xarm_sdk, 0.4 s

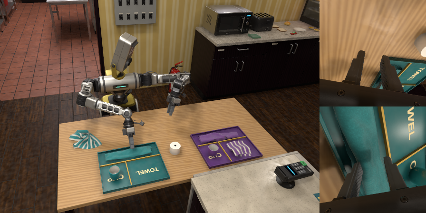R 595 -20 55, 58 0 -81, 81 0 58, 38. L 434 279 145, 21 -30 -93, 98 7 20, 28. Base. Camera 1707 -229 1178, -77 26 -58, 29 95 4
right.set_servo_cartesian([595.2, -20.2, 55.2, 144.2, -0.1, 89.9])
right.set_gripper_position(296)
left.set_servo_cartesian([433.7, 279.2, 145.5, 167.9, 18.2, 90.1])
left.set_gripper_position(216)
base.move(0.0, 0.0, 0.0)

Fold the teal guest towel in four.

right.set_servo_cartesian([584.4, -49.6, 91.6, 154.3, 0.0, 90.0])
left.set_servo_cartesian([433.7, 279.0, 145.5, 167.9, 18.1, 90.1])
